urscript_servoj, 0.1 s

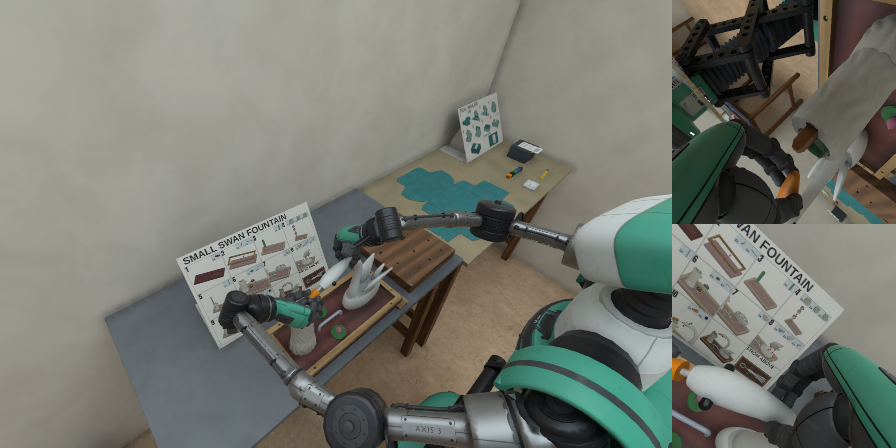R joints 82 -1 -71 76 38 -94 69, 540 114 225, -2 -1 -100, 100 -5 -2, 17, tips 15 30 124, 23 63 126, 8 61 125, -10 43 56, -22 42 51. L joints 63 40 -45 47 118 -110 157, 541 240 174, 30 -92 -26, 88 16 44, 12, tips 16 -33 124, 24 -59 126, 7 -61 126, -11 -43 56, -21 -40 53. Torso joints 311. Base. Camera 158 558 889, 51 -53 -67, -69 -72 4
servoj([1.4266, -0.0126, -1.2364, 1.3277, 0.6692, -1.6483, 1.2025]) # right
rq_move(209) # right
set_thumb([0.015, 0.030, 0.124]) # right
set_index([0.023, 0.063, 0.126]) # right
set_middle([0.008, 0.061, 0.125]) # right
set_ring([-0.010, 0.043, 0.056]) # right
set_little([-0.022, 0.042, 0.051]) # right
servoj([1.1044, 0.7001, -0.7832, 0.8271, 2.0524, -1.9128, 2.7472]) # left
rq_move(223) # left
set_thumb([0.016, -0.033, 0.124]) # left
set_index([0.024, -0.059, 0.126]) # left
set_middle([0.007, -0.061, 0.126]) # left
set_ring([-0.011, -0.043, 0.056]) # left
set_little([-0.021, -0.040, 0.053]) # left
set_torso([0.311])
set_base([0.000, 0.000, 0.0000])

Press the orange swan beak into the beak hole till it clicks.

servoj([1.4241, -0.0123, -1.2382, 1.3266, 0.6683, -1.6456, 1.2025]) # right
rq_move(248) # right
set_thumb([0.021, 0.071, 0.102]) # right
set_index([0.020, 0.039, 0.116]) # right
set_middle([0.005, 0.042, 0.115]) # right
servoj([1.1073, 0.7046, -0.7995, 0.8366, 2.0685, -1.9021, 2.7509]) # left
rq_move(255) # left
set_thumb([0.017, -0.046, 0.120]) # left
set_index([0.023, -0.052, 0.123]) # left
set_middle([0.006, -0.056, 0.124]) # left
set_ring([-0.011, -0.043, 0.055]) # left
set_torso([0.312])
